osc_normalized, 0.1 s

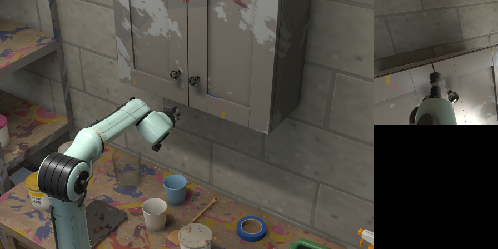R 801 -7 1440, 92 25 -31, -26 96 1, 40. Camera -450 -933 2448, 68 48 -56, 57 -82 -2

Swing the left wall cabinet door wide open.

[0.037, 0.047, 0.016, 0.030, -0.097, -0.058, -1.00]
